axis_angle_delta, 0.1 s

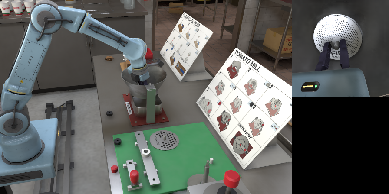R 593 57 109, 23 10 -97, 41 -91 0, 22. Base. Camera 381 -883 660, 19 83 -53, 98 -22 0

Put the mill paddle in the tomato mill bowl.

position: 0.0 0.0 0.9
